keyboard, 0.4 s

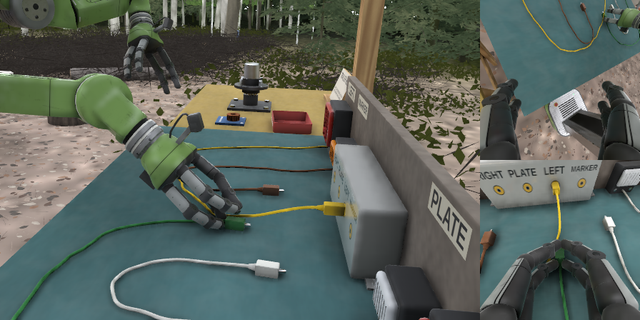R -11 307 652, 77 62 -17, -21 0 -98, 0, tips 18 -4 148, 18 8 149, -18 10 147, -18 -10 147. L -211 196 1174, 27 78 -56, -50 -38 -78, 126, tips 18 74 147, 18 -74 147, -18 -74 147, -18 74 147. Base. Camera 335, 1 32 95, 100 -4 0

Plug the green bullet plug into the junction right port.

R> a3 r1 s1 thumb 0 34 -32 index 0 -44 -49 middle 0 -43 -47 ring 0 43 -46
